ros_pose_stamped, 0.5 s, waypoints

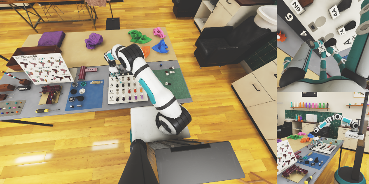R 608 354 874, -3 -4 -100, -7 100 -3, 23, tips 0 -15 149, 111 -36 130, 10 18 146, -12 20 147, -111 -36 130. Base. Camera 4 184 1687, 42 -4 -90, -10 -100 0
pose: {position: {x: 0.6075, y: 0.3542, z: 0.8740}, orientation: {x: 0.036, y: -0.999, z: 0.018, w: 0.015}}
gripper: {position: 0.0229}
thumb: {thumb_x: 0.0000, thumb_y: -0.0145, thumb_z: 0.1487}
index: {index_x: 0.1110, index_y: -0.0363, index_z: 0.1296}
middle: {middle_x: 0.0097, middle_y: 0.0177, middle_z: 0.1460}
ring: {ring_x: -0.0121, ring_y: 0.0203, ring_z: 0.1474}
little: {little_x: -0.1115, little_y: -0.0363, little_z: 0.1295}
base: {forward: 0.0000, left: 0.0000, turn_left: 0.000}

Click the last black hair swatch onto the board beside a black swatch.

pose: {position: {x: 0.6079, y: 0.3548, z: 0.8492}, orientation: {x: 0.040, y: -0.999, z: 0.018, w: 0.015}}
gripper: {position: 0.0078}
thumb: {thumb_x: 0.0000, thumb_y: 0.0116, thumb_z: 0.1327}
index: {index_x: 0.1116, index_y: -0.0366, index_z: 0.1290}
middle: {middle_x: 0.0017, middle_y: -0.0003, middle_z: 0.1351}
ring: {ring_x: -0.0025, ring_y: 0.0018, ring_z: 0.1367}
little: {little_x: -0.1112, little_y: -0.0361, little_z: 0.1295}
base: {forward: 0.0000, left: 0.0001, turn_left: 0.000}
